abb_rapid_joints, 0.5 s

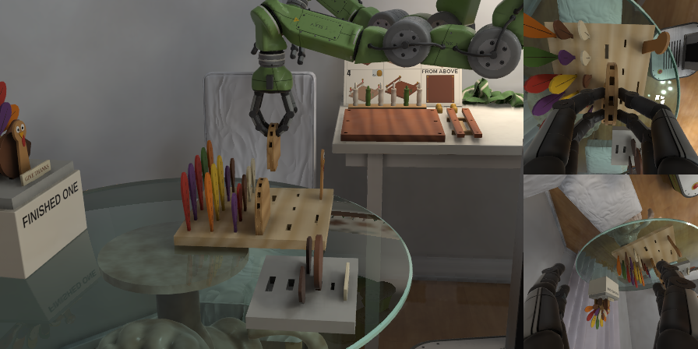R joints 44 14 62 46 104 -154 -93, 540 -439 330, 40 39 -83, -69 72 0, 126, tips 18 -74 147, 18 74 147, -18 74 147, -18 -74 147. L joints -23 24 59 22 49 -132 60, 584 -23 227, 1 -1 -100, -98 21 -1, 11, tips 18 14 146, 18 -13 146, -18 -14 146, -18 14 146. Torso joints 735. Base. Camera 687 1545 651, -4 -95 -32, -100 6 -3
T_ROB_R: MoveAbsJ [43.6,14.5,62.1,46.0,103.7,-154.0,-93.2], vmax, fine, tool0;
T_ROB_R: g_MoveTo 126.1;
T_ROB_R: Set_thumb [18.4,-73.9,146.7];
T_ROB_R: Set_index [18.4,73.7,146.7];
T_ROB_R: Set_middle [-18.4,73.7,146.7];
T_ROB_R: Set_ring [-18.4,-73.7,146.7];
T_ROB_L: MoveAbsJ [-23.4,24.3,58.8,22.1,48.6,-131.6,59.7], vmax, fine, tool0;
T_ROB_L: g_MoveTo 11.3;
T_ROB_L: Set_thumb [18.4,14.1,145.8];
T_ROB_L: Set_index [18.4,-13.2,146.1];
T_ROB_L: Set_middle [-18.4,-13.6,145.8];
T_ROB_L: Set_ring [-18.4,13.7,145.8];
Set_torso [735.2];
Set_base [0.0,0.0,0.0];

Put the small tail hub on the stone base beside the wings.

T_ROB_R: MoveAbsJ [43.6,14.8,62.8,45.2,104.1,-154.5,-92.6], vmax, fine, tool0;
T_ROB_R: Set_index [18.4,73.6,146.7];
T_ROB_R: Set_middle [-18.4,73.6,146.7];
T_ROB_R: Set_ring [-18.4,-73.6,146.7];
T_ROB_L: MoveAbsJ [-9.9,13.4,70.8,24.8,54.3,-139.9,52.1], vmax, fine, tool0;
T_ROB_L: g_MoveTo 0.0;
T_ROB_L: Set_thumb [18.4,2.0,140.2];
T_ROB_L: Set_index [18.4,4.4,138.2];
T_ROB_L: Set_middle [-18.4,4.7,137.2];
T_ROB_L: Set_ring [-18.4,-4.6,137.1];
Set_torso [730.5];
Set_base [0.0,-0.1,0.0];
